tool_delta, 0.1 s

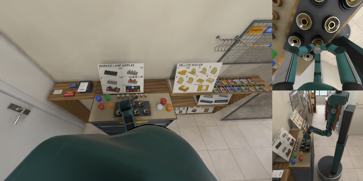R -69 707 294, 0 100 0, 11 0 -99, 18, tips 0 -18 151, 15 9 151, -15 9 151. Base. Head 25 55. Camera 801, 0 82 57, 100 0 0

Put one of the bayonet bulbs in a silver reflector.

R499500505500500500485t500518490i477486485m523486485 B500500500 E500500
